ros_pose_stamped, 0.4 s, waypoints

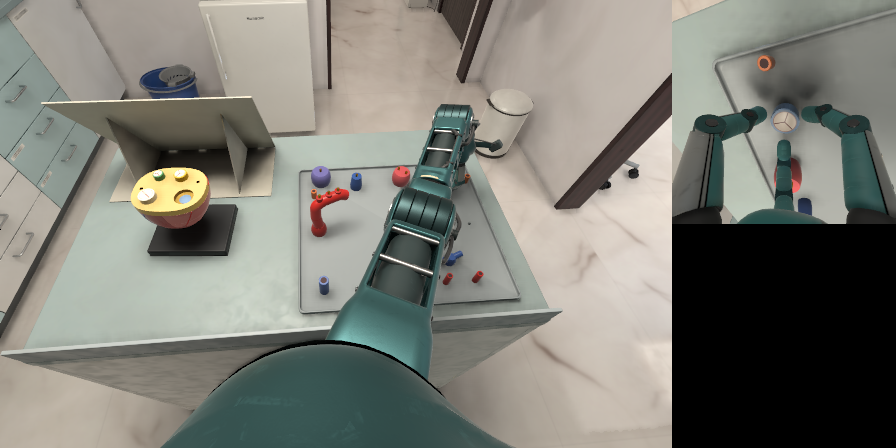R 667 -334 899, 9 -5 -99, -72 69 -10, 48, tips 0 -32 152, 28 16 152, -28 16 152. Base. Head -5 54. Camera 103 -6 1506, 58 -5 -81, -9 -100 0
pose: {position: {x: 0.6666, y: -0.3341, z: 0.8987}, orientation: {x: -0.391, y: 0.919, z: -0.043, w: 0.031}}
gripper: {position: 0.0477}
thumb: {thumb_x: 0.0000, thumb_y: -0.0320, thumb_z: 0.1522}
index: {index_x: 0.0281, index_y: 0.0162, index_z: 0.1524}
middle: {middle_x: -0.0276, middle_y: 0.0159, middle_z: 0.1521}
base: {forward: 0.0000, left: 0.0000, turn_left: 0.000}
head: {pan: -0.086, tilt: 0.951}

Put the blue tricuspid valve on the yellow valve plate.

pose: {position: {x: 0.6666, y: -0.3341, z: 0.8847}, orientation: {x: -0.391, y: 0.919, z: -0.043, w: 0.031}}
gripper: {position: 0.0475}
thumb: {thumb_x: 0.0000, thumb_y: -0.0319, thumb_z: 0.1522}
index: {index_x: 0.0284, index_y: 0.0158, index_z: 0.1523}
middle: {middle_x: -0.0277, middle_y: 0.0160, middle_z: 0.1521}
base: {forward: 0.0002, left: 0.0000, turn_left: -0.001}
head: {pan: -0.083, tilt: 0.951}
